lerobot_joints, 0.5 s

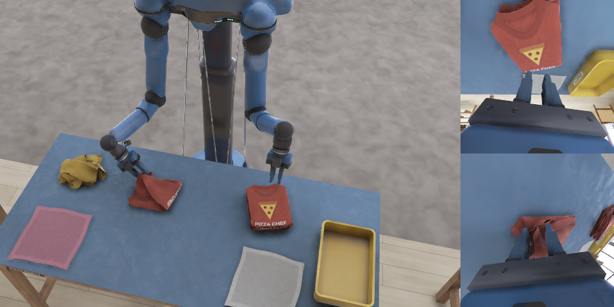R joints 20 4 90 34 -105 -37, 437 -217 48, 0 57 -82, -38 76 53, 33. L joints 33 0 126 13 -105 -37, 440 388 201, 42 0 -91, 16 99 7, 23. Torso joints 724. Base. Camera 1566 435 1691, -63 -14 -77, -23 97 1
{"right_j1.pos": 20.0, "right_j2.pos": 3.8, "right_j3.pos": 89.9, "right_j4.pos": 33.8, "right_j5.pos": -104.5, "right_j6.pos": -36.9, "right_grip.pos": 35, "left_j1.pos": 32.9, "left_j2.pos": 0.4, "left_j3.pos": 126.1, "left_j4.pos": 13.4, "left_j5.pos": -104.9, "left_j6.pos": -36.8, "left_grip.pos": 24, "t1.pos": 723.5, "forward.pos": 0.0, "left.pos": 0.0, "turn_left.pos": 0.0}

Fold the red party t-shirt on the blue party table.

{"right_j1.pos": 21.9, "right_j2.pos": 4.4, "right_j3.pos": 89.5, "right_j4.pos": 33.6, "right_j5.pos": -106.2, "right_j6.pos": -38.1, "right_grip.pos": 35, "left_j1.pos": 32.8, "left_j2.pos": 0.4, "left_j3.pos": 126.1, "left_j4.pos": 13.4, "left_j5.pos": -104.9, "left_j6.pos": -36.8, "left_grip.pos": 24, "t1.pos": 723.5, "forward.pos": 0.0, "left.pos": 0.0, "turn_left.pos": 0.0}
